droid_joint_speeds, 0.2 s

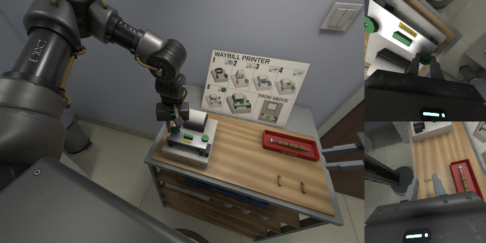R joints 103 57 -108 103 -48 38 -128, 498 -247 200, -9 70 -71, 99 13 0, 36. L joints 114 30 -125 121 -60 7 -156, 455 232 124, 0 0 -100, -48 88 0, 25. Torso joints 733. Base. Camera 120 34 607, 60 29 -75, 44 -90 0

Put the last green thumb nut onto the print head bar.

[0.00, 0.00, 0.00, 0.00, 0.00, 0.00, 0.00, 0.67, 0.00, 0.00, 0.00, 0.00, 0.00, 0.00, -0.03, 0.87, 0.000, 0.000, 0.000, 0.00]
